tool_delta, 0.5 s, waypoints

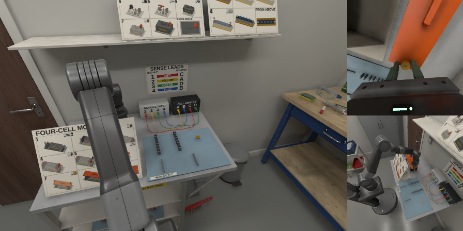R -294 592 711, 0 100 0, -66 0 76, 34. Base. Camera 711, 0 58 81, 100 0 0

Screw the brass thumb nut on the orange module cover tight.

R500500500500500500466 B500500500
